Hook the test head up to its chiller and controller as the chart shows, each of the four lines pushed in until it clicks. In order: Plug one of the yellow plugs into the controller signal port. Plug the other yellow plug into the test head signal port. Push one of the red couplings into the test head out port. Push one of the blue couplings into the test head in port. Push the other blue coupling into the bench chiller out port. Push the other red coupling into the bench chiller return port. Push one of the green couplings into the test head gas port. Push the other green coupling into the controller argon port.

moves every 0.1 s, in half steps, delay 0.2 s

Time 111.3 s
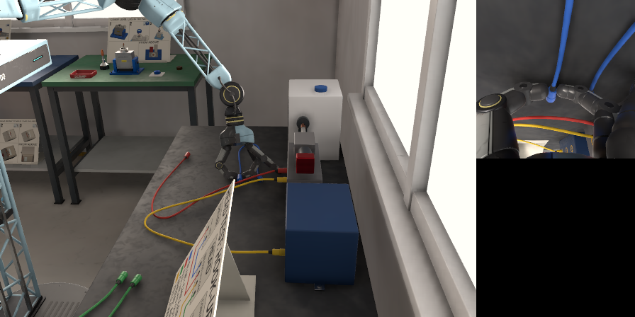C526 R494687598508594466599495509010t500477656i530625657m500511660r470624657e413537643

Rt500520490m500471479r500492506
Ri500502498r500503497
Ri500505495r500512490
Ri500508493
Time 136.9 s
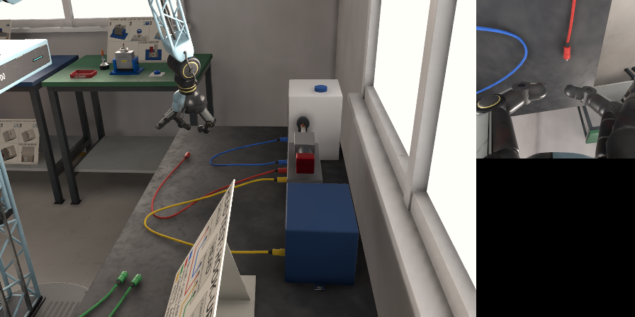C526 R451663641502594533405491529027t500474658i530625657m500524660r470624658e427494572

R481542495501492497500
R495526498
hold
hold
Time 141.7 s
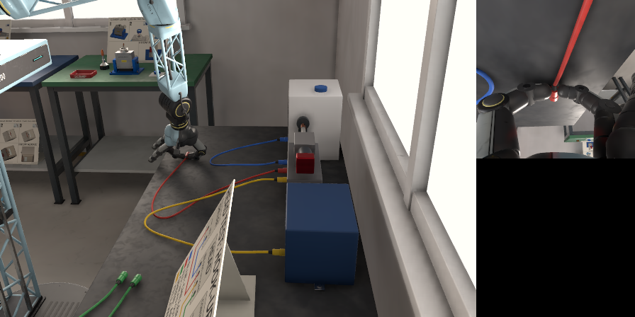C526 R443687640500591541401494514008t500482657i530624657m500512660r470625656e435518566

hold
hold
R496490500
R497474503
R504454514500502500500
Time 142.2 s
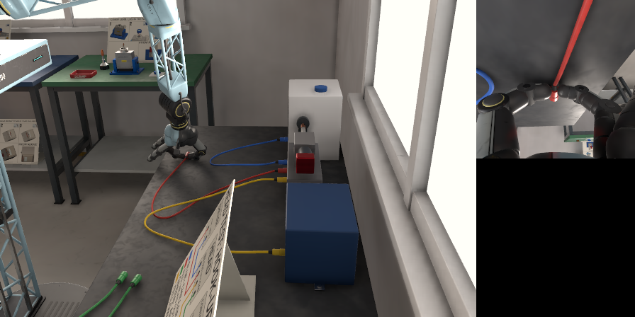C526 R443687640501591541401494514008t500482657i530626655m500512660r470625657e435518566

R512446528502504499500
R525454557504510500500
R543468584506514499500
R561480600508520499500
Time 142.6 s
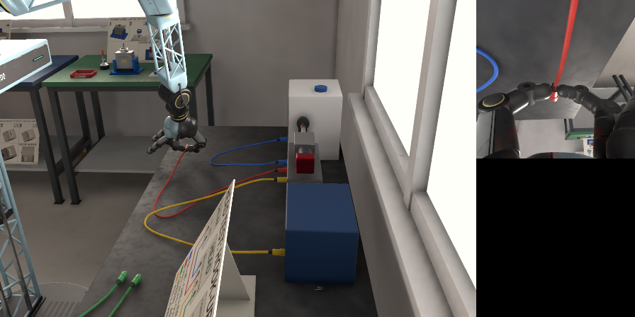C526 R444679643501591542401494516007t500482657i530626655m500512660r470625657e433511567

R574486601509524500500
R591488589510528502500
R608488573511532504500
R619492553509536507500
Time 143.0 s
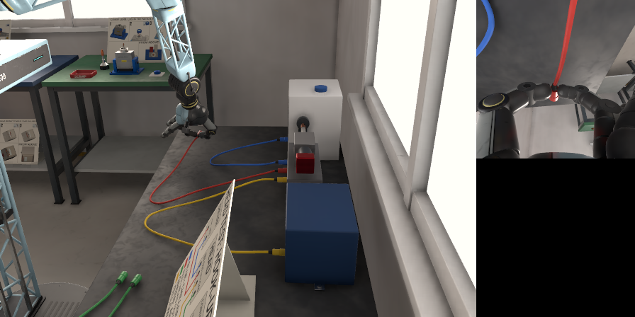C526 R456675662507589546404493529007t500482657i530626655m500512660r470625657e433512577

R625494537507540510500e505536531
R630496524505546511500e499528548
R634496518501554513500e494524568
R627500506497560512500e486514593
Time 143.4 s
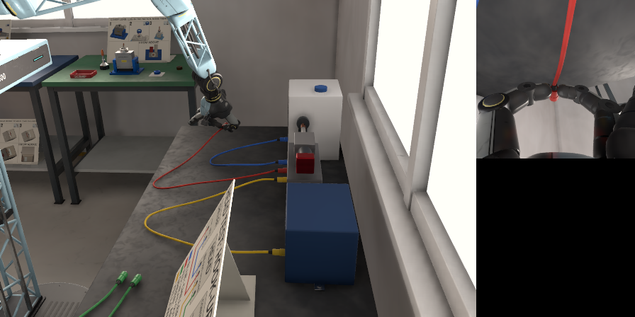C526 R480673675514587548415486551007t500482657i530626655m500512660r470625657e435520582

R613502495491562510500
R590500492489560505500
R567502489487556501500e459502622
R551504482484552498500e453508623
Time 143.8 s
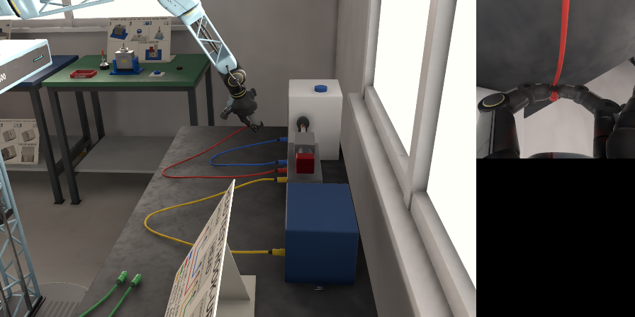C526 R506673676523589539445479581007t500482657i530626655m500512660r470625657e432524600

R539506479483548496500e447516625
R529506481482546495500
R522508480482544495500
R519508479482542493500
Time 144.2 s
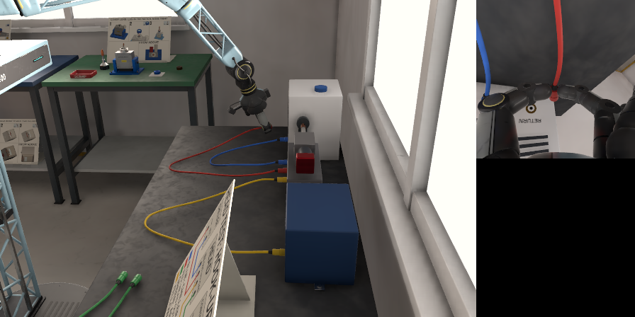C526 R519674673533592520479487597007t500482657i530626655m500512660r470625657e424527623

R522506480484532494500
R522504486489518494500
R519502488494508496500
R508500492
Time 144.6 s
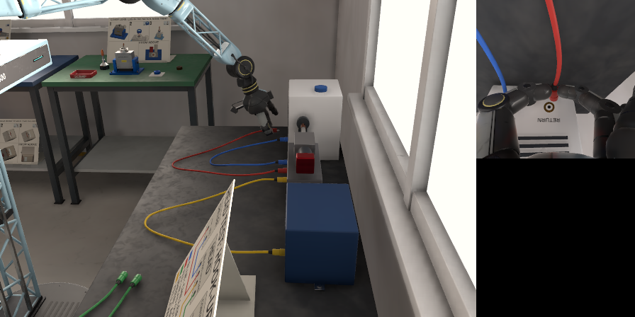C526 R524676669539592500507497600007t500482657i530626655m500512660r470625657e414535641

hold
hold
hold
hold
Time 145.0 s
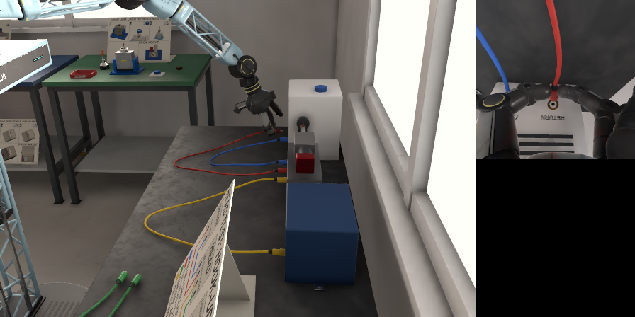C526 R526676668540591496510499599007t500482657i530626655m500512660r470625657e413538643

hold
R500500496500502500500
hold
hold
hold
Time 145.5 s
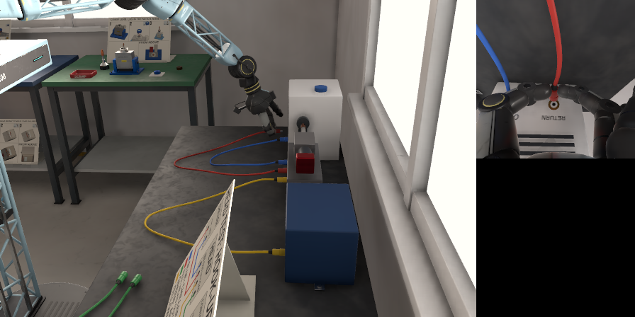C526 R526676667541591496511500599007t500482657i530626655m500512660r470625657e413538643

R500498500
R504498500
R509498500499500503500
R511498500
R511498500
R511496500
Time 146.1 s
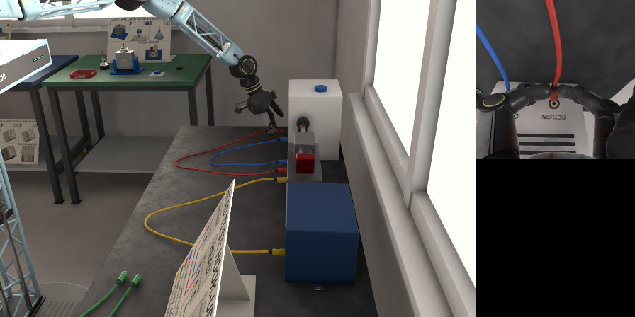C526 R527676667540592495511500599007t500482657i530626655m500512660r470625657e414539643

R511498500501500502500
R511498500
R510500498
R510498498
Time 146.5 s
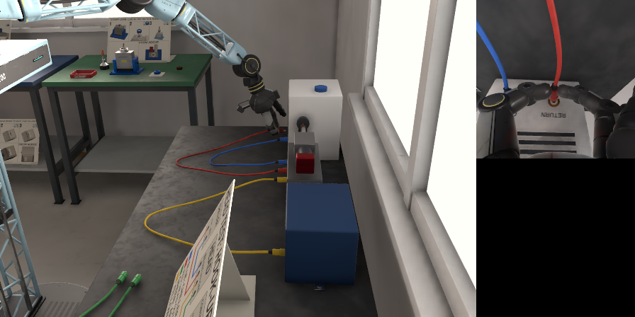C526 R529675667539592495511500599007t500482657i530626655m500512660r470625657e415541641

R510498498
R512498497
R513498499
R514496498
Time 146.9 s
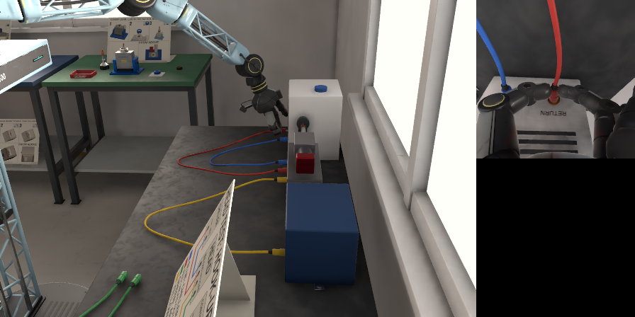C526 R532675667539592495511500599007t500482657i530626655m500513660r470625657e416543639

R517496499
R519494498
R521494498
R523494499
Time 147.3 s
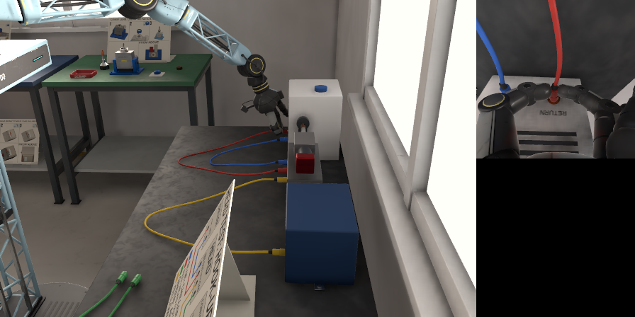C526 R533676667538592495511500599007t500482657i530626655m500513660r470625657e417545639

R521496498
hold
hold
R513494499
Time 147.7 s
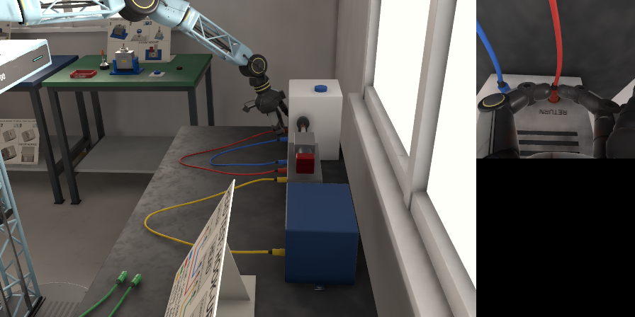C526 R534676667538592495511501599007t500482657i530626655m500512660r470625657e417547638

R506494499
R502494499
R498494501
R497494499
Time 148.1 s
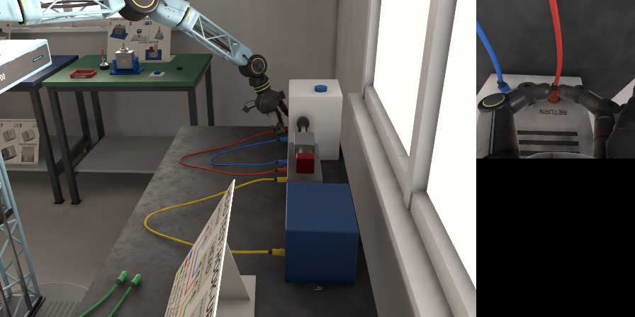C526 R534676667539592495511500599007t500482657i530626655m500512660r470625657e417546638

R497494499
hold
hold
Rt500510495m500483490r500501499
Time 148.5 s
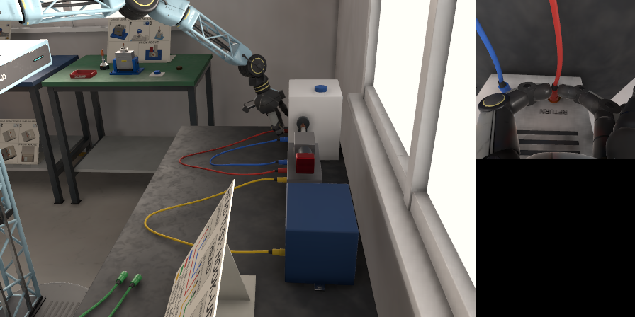C526 R534676667539592495511500599007t500482657i530626655m500513660r470625657e417545638

Rt500500499m500499500r500501500
Rt500499500m500501500
hold
Rt500499500
Rt500499500m500501500
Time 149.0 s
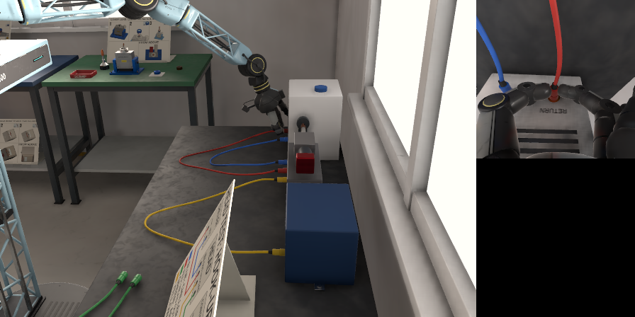C526 R534675667539592496511500599009t500481658i530626655m500514661r470625656e417545638

Rt500495500m500505500
Rt500492500i500499501m500509499r500499501
Rt500493500m500507499
Rt500498500
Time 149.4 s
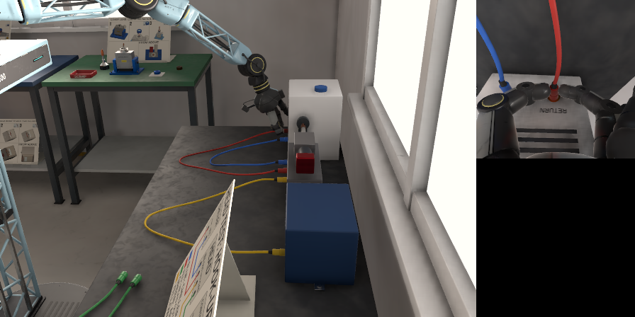C526 R533675667539592496511500599012t500479658i530626655m500515661r470626656e417545638

Rt500501500i500499501m500501500
Rt500502500
hold
hold
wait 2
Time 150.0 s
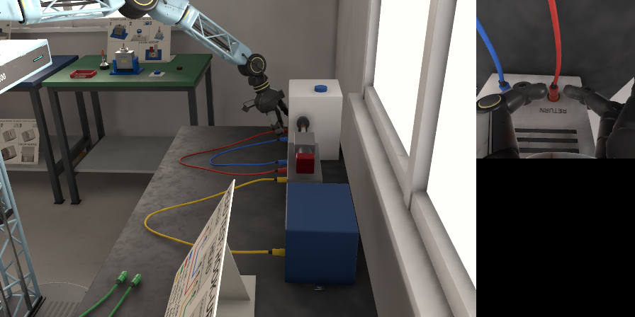C526 R533675667539592495511500599023t500476657i530625657m500522660r470625657e417545638

hold
R498500501
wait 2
R500498500
hold
R500492500t500496500m500504500
R496480500t500493500m500508500
R488462497t500490501m500511500
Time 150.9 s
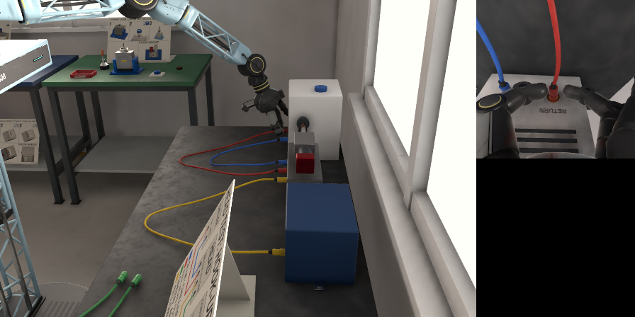C526 R533675667539592495511500599023t500476657i530625657m500522660r470625657e417545639

R479444492500496500500t500488503m500511503
R465438474497490503500t500488508m500511508
R448444446496484506500t500488513m500511513
R435456421495480509500t500489515m500510514
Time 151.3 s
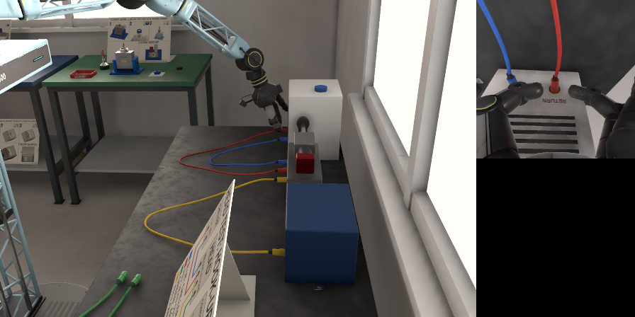C526 R531668666539592496510500600041t500467658i530625657m500532661r470625657e415535640

R428466405494474511500t500492511m500508510
R430472393493472514500
R433478385496472515500e520414404
R438480381496474515500e520426395
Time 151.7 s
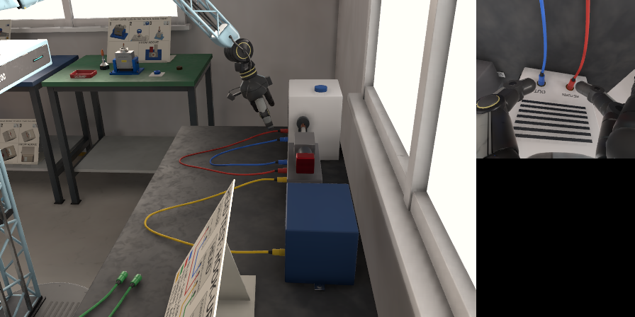C526 R518658652535594498495504600069t500453674i530625657m500546676r470625657e415511631

R441482379496474515500e522436384
R445482378497474514500t500500499e520444376
R446486375497474514500e517452373
R446488375499474513500e513460373
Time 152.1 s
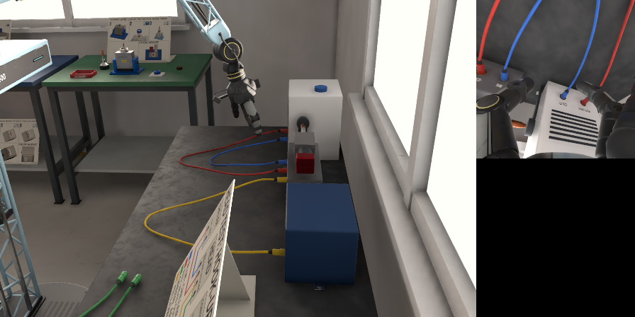C526 R504654628527596501474506597073t500451676i530625657m500548678r470625657e419494611

R447490377499476513500e506466373
R446492375498476512500e501472371
R444494376500476511500e496476371
R442496377502476510500
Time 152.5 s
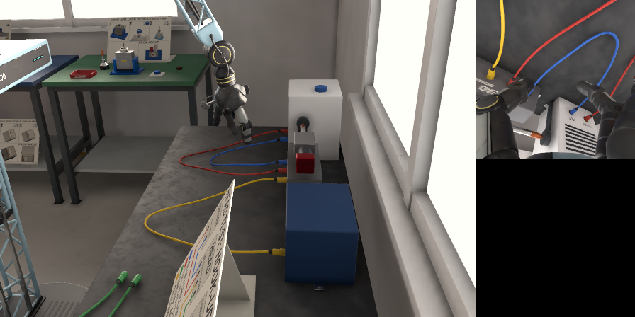C526 R492651603518598504456504590073t500451675i530625657m500547678r470625657e421484585

R441498378501476508500
R439502378501476506500
R438504381502476506500
R438504381503476503500
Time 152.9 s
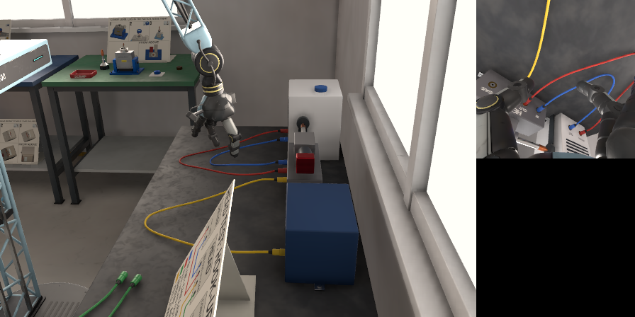C526 R480650577511599507440501580073t500451675i530625657m500547678r470625657e419479559

R437506384503478503500
R436508388503478503500
R436510393503478501500e455504391
R434512393504480500500e451506397
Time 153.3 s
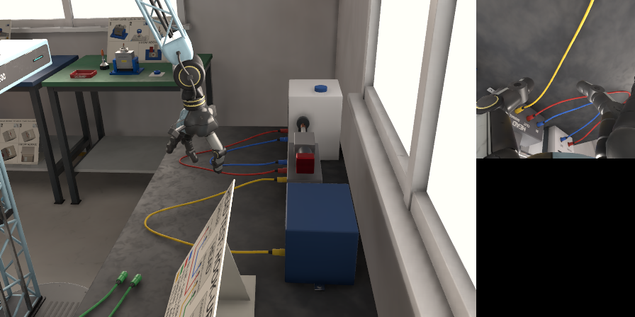C526 R466651553507599511427498568073t500451675i530625657m500547678r470625657e412478533

R432514394504480500500
R434516398504480498500
R435518400506482498500
R436518403506482498500
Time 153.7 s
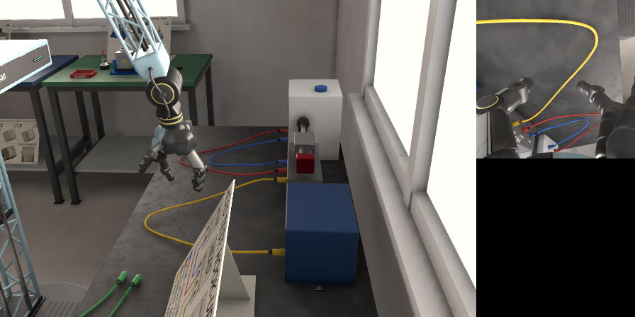C526 R452653531505599514417496556073t500451675i530625657m500547678r470625657e402479510

R436518403506482498500
R437520410506482498500e419532404
R441520414507484497500e419532413
R449520426506488499500e426536425
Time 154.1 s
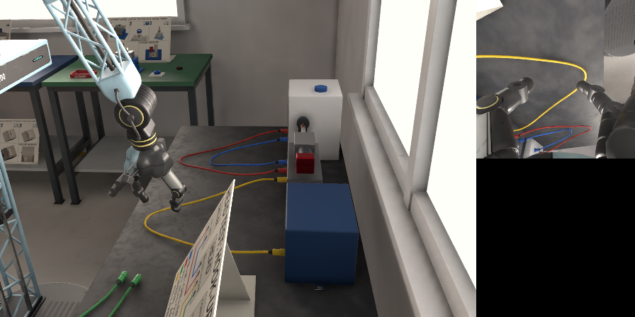C526 R438657510505598519410496543073t500451675i530625657m500547678r470625657e386484488

R455520437506490499500e425542428
R458520442506488499500e412552423
R460520443506490498500e400560421
R461520445506490498500e396570425
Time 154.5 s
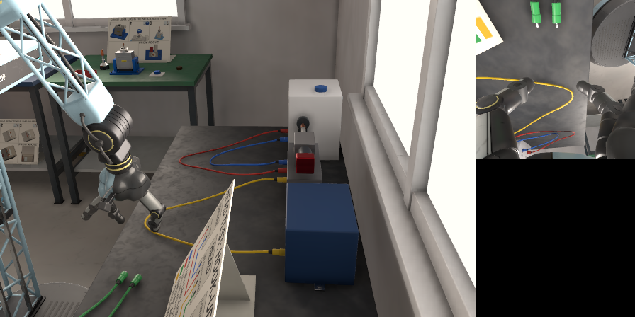C526 R427661495504597524406495533073t500451675i530625657m500547678r470625657e370492471

R464522448506492498500e391582429
R466522452506492499500e384594434
R470522456504494500500e392596447
R473520462504494498500e399596459
